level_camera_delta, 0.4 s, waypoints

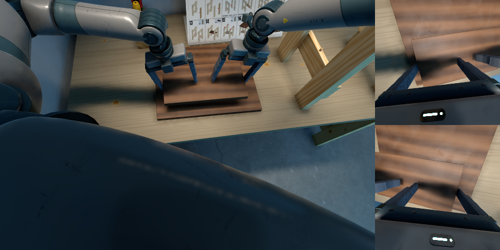R 168 605 443, -21 98 -2, 97 21 9, 128. L -38 607 423, 21 98 2, 97 -21 10, 128. Base. Head 22 68. Camera 704, 0 93 37, 100 0 0

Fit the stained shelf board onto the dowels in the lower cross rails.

R490387497500499504500 L512386500501500495500 B500500500 E500500
